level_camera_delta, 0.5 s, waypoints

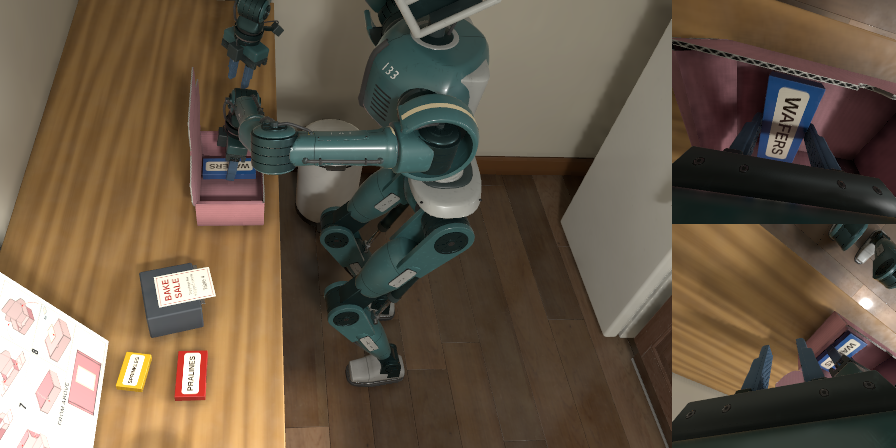R -144 1056 1344, -18 98 -1, 76 13 -64, 34. L -149 1191 1168, -17 99 -1, 9 0 -100, 56. Base. Camera 1227, 7 76 64, 100 -10 0

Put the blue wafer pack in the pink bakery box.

R500500500 L500520500500500500512
